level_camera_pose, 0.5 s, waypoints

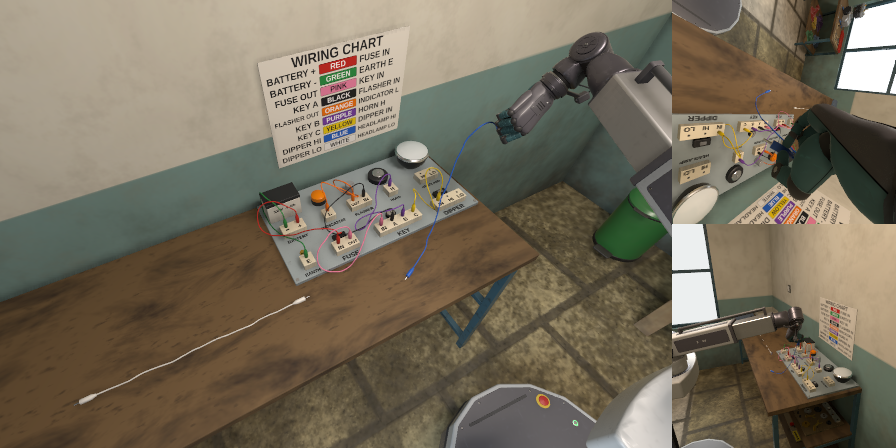R 393 510 735, -49 71 51, -44 31 -85, 0, tips 18 37 104, 19 56 103, 7 32 69, -8 29 64, -17 31 56. Base. Camera 841, -2 76 65, 100 3 0
R598627434451571551456531415000t500500500i500500500m500500500r500500500l500500500 B500500500

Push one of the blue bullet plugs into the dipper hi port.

R582629452441568543447507415000t500510494i502491495l501500501
